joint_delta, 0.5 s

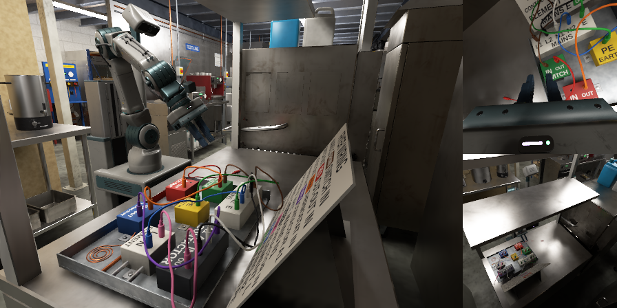R joints 102 16 76 113 16 39 -23, 504 -206 189, 56 16 -81, -21 -92 -33, 21. Torso joints 437. Base. Camera 865 -839 356, -39 88 -28, 91 41 1

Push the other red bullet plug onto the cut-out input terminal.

R456492474504578565653507 B500500500
